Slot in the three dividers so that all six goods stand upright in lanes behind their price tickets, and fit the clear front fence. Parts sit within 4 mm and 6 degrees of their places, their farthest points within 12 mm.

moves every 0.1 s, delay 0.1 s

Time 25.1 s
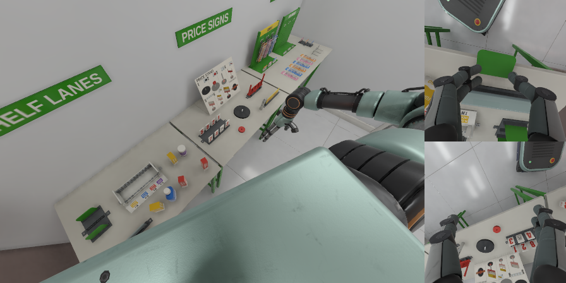C559 R583655354500600500409500458126t500425646i512574647m488574647e623556298 L415713227493600506449502414038t500527646i512472647m488473647e444612161

L504501495509484505500t500497500i500503500m500502500
L504501495509484505500t500498500i500502500m500502500
L503502496509484505500t500493499i500506499m500506499
L503502496509484504500t500499500i500501500m500501500
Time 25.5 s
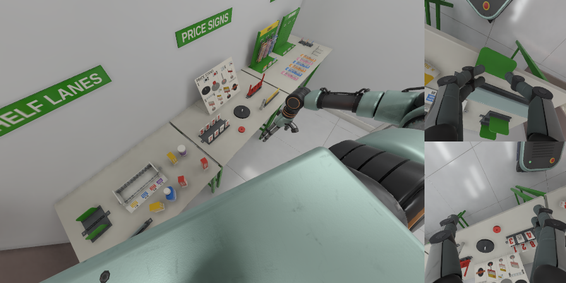C559 R583655354500600500409500458126t500425646i512574647m488574647e623556298 L417714226482597516470510405031t500524645i512476647m488476646e450608158

L503503496510484503500t500495499i500504499m500503499
L503503496510484503500t500502501i500500501m500500501
L503503495510484504500
L503503495511484503500
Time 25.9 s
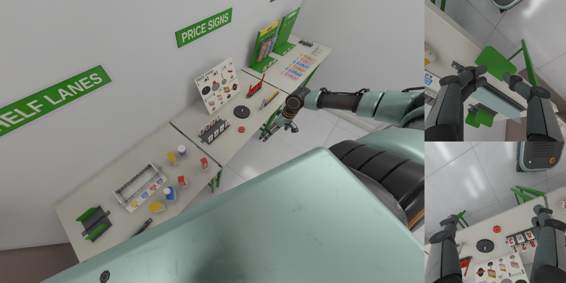C559 R583655354500600500409500458126t500425646i512574647m488574647e623556298 L418715224473593524492523403028t500523645i512478647m488477646e456606157

L503504496512485503500
L503504496512486502500
L503504495512486502500
L503505495512486501500
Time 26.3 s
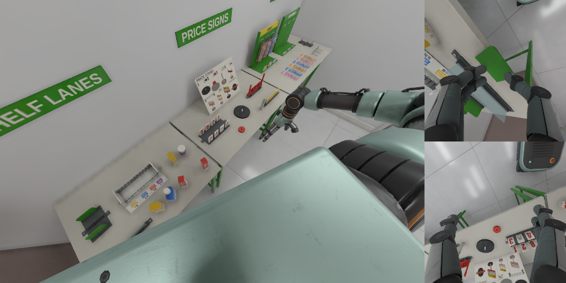C559 R583655354500600500409500458126t500425646i512574647m488574647e623556298 L419716223464587533511539409029t500524646i512477647m488477647e461605157

L503505496512487501500
L502504497511489501500
L502503497509490500500
L502503497509491500500
